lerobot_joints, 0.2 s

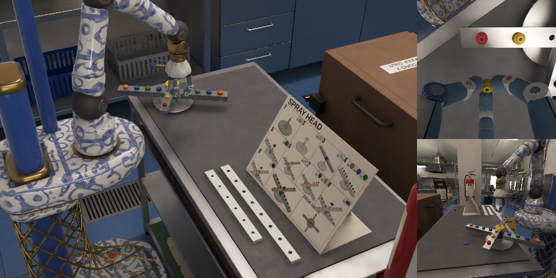R joints -39 11 -27 124 8 47 -21, 400 95 158, 0 2 -100, 88 47 1, 11, tips 0 -13 146, 13 7 146, -12 6 147. Torso joints 578. Base. Camera -191 -1420 1206, 34 72 -61, 91 -43 0
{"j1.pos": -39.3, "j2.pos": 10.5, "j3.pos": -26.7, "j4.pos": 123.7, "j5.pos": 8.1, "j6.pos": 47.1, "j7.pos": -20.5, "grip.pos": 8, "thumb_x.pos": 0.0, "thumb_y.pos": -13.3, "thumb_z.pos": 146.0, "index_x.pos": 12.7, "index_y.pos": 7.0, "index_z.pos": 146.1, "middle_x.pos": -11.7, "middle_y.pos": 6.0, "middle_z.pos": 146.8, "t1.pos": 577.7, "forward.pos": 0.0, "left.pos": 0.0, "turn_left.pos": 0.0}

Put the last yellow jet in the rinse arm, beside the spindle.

{"j1.pos": -45.9, "j2.pos": 13.6, "j3.pos": -26.5, "j4.pos": 120.4, "j5.pos": 10.4, "j6.pos": 47.4, "j7.pos": -15.0, "grip.pos": 0, "thumb_x.pos": 0.0, "thumb_y.pos": -7.9, "thumb_z.pos": 143.1, "index_x.pos": 5.7, "index_y.pos": 2.8, "index_z.pos": 142.2, "middle_x.pos": -4.3, "middle_y.pos": 1.3, "middle_z.pos": 143.1, "t1.pos": 577.3, "forward.pos": 0.0, "left.pos": 0.0, "turn_left.pos": 0.0}
